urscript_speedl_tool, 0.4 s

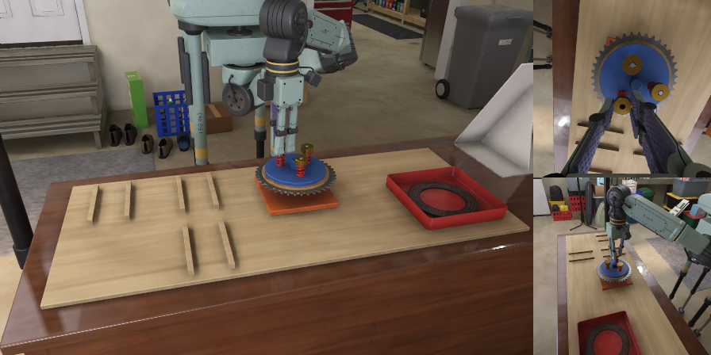R 32 388 826, 0 100 0, 44 0 -90, 25. Base. Camera 520, 0 50 87, 100 -1 0

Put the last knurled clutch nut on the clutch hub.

speedl(in_tool([-0.001, 0.000, 0.013, 0.00, 0.00, 0.00]), a=5)
rq_move(221)
set_base([0.000, 0.000, 0.000])
